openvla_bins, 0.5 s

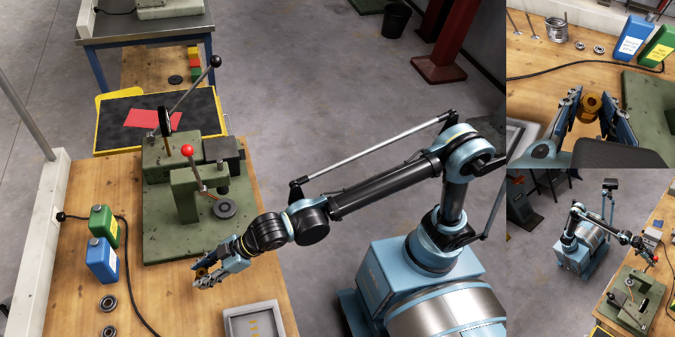R -144 300 1011, -74 55 39, -21 -74 64, 39. Camera 1059, 0 -65 -76

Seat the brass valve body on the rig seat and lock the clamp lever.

181 61 170 129 127 128 62
